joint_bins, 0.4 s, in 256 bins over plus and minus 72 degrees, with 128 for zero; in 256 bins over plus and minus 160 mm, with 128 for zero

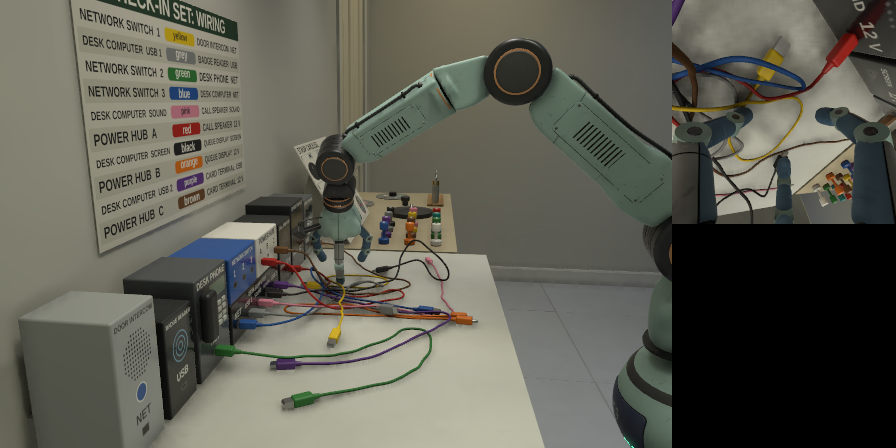R joints 10 28 81 -24 55 87, 553 -190 43, 4 -38 -92, 12 -92 38, 80, tips 0 -48 147, 41 24 146, -41 24 147. Torso joints 115. Base. Camera 354 903 381, 18 -96 -22, -98 -19 -1

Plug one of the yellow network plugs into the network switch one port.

128 129 129 127 126 129 144 128 128 128 128 128 128 128 128 128 128 128 128 128
